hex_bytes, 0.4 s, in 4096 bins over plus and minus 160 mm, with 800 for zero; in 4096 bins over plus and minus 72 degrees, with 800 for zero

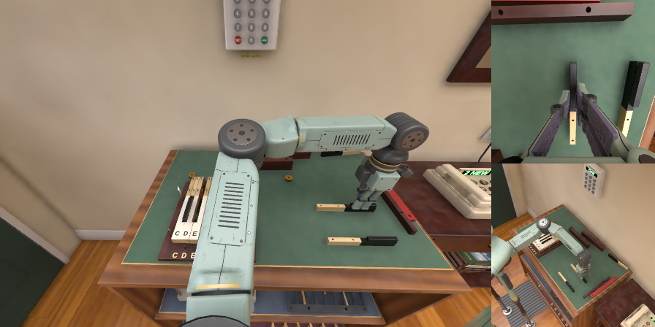R 351 463 374, 0 100 0, -2 0 -100, 10. Base. Camera 518, 0 64 77, 100 0 0

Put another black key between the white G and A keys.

6C381658A802804892FEF800800800
